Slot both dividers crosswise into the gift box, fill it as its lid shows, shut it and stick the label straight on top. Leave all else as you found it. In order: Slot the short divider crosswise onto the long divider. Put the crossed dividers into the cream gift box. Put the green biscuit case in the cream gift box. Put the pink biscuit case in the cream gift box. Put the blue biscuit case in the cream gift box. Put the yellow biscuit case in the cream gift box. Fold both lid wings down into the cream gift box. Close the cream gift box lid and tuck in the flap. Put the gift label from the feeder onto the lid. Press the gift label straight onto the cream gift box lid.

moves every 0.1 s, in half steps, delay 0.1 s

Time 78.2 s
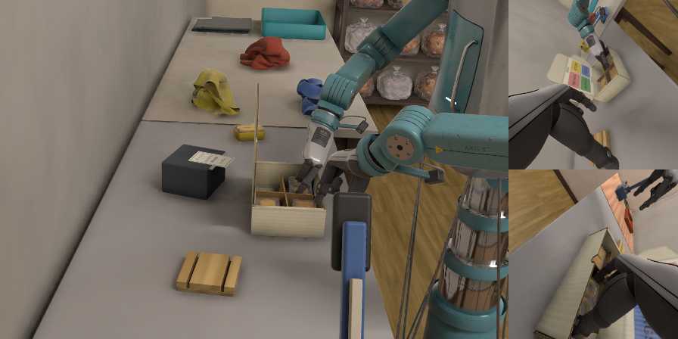C525 R528649564467593514478506403054t516498625i515589625m506545563e579589644 L532622483464593498534510406059t513507624i521412626m506455562e613562423

Rt495496499i503503499
Rt495495498i504503499
Rt496497499i503501500
Rt497498499i503499500
Rt498500500i503498501
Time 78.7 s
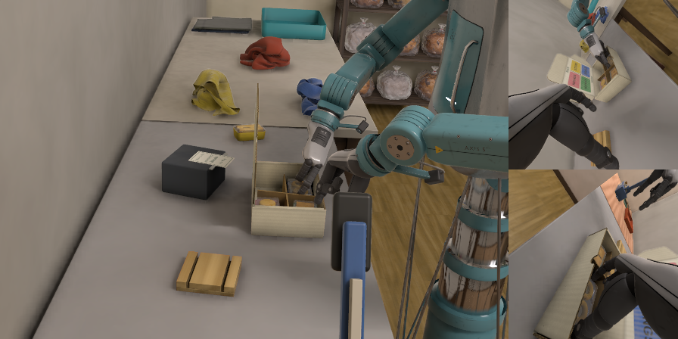C525 R528649564467593514478506403058t511495624i520591625m506545563e579589644 L532622483464593498534510406059t513507624i521412626m506455562e613562423

Rt499503501i503497502
R500502500t501505501i501499501
Rt502503501
Rt503501500i499500499
R500500500t503499500
Rt504498500
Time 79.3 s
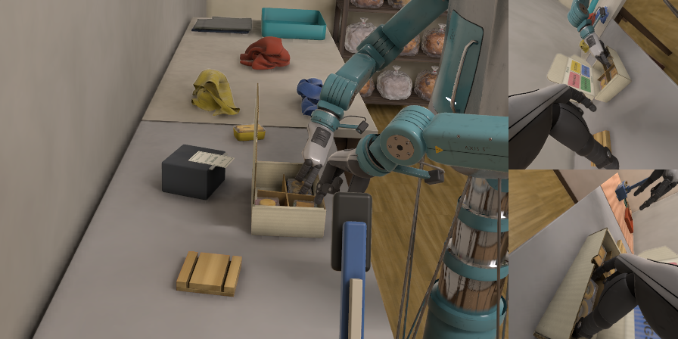C525 R528649564467593514478506403054t511497624i522589625m506545563e579589644 L532622483464593498534510406059t513507624i521412626m506455562e613562423

Rt503496500i499502500
Rt502496500
hold
Rt499500500
Rt500501500
Rt500502500
hold
Rt499501500
hold
